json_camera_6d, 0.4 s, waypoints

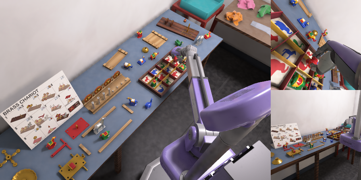R 304 -244 1786, 13 37 92, -74 -59 34, 24, tips 15 27 122, 24 64 123, 6 67 123, -8 30 72, -16 30 63. Base. Camera 1405, 5 -57 -82
{"arm": {"position": [0.304, -0.244, 1.786], "rotation": [-0.665, 0.722, -0.194, -0.735, -0.586, 0.340], "gripper": 0.024, "thumb": [0.015, 0.027, 0.122], "index": [0.024, 0.064, 0.123], "middle": [0.006, 0.067, 0.123], "ring": [-0.008, 0.030, 0.072], "little": [-0.016, 0.030, 0.063]}, "base": [0.000, 0.000, 0.000]}

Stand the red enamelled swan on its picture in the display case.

{"arm": {"position": [0.303, -0.241, 1.790], "rotation": [-0.664, 0.722, -0.193, -0.736, -0.586, 0.339], "gripper": 0.009, "thumb": [0.017, 0.048, 0.114], "index": [0.022, 0.052, 0.120], "middle": [0.005, 0.055, 0.119], "ring": [-0.009, 0.030, 0.072], "little": [-0.015, 0.030, 0.064]}, "base": [0.000, 0.000, 0.000]}
